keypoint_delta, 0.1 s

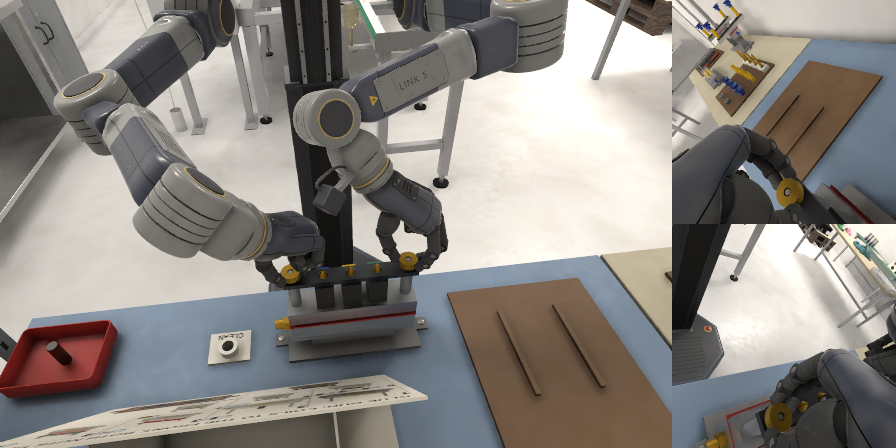R -87 453 381, 1 100 1, 66 -1 75, 20, tips 15 29 124, 24 64 125, 7 64 125, -10 40 64, -21 40 57. L 84 453 401, 0 100 1, -97 0 24, 19, tips 14 -30 123, 23 -65 124, 6 -64 124, -10 -40 63, -21 -39 57. Base. Camera 1483, -3 69 72, 100 4 0

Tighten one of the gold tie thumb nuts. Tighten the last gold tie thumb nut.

R501500501507499511491500484t501516495i499492498m499491497r500500497l501501498 L500500499517499500486499501t504478492i499510497m500509497r500500497l500500498 B500500500
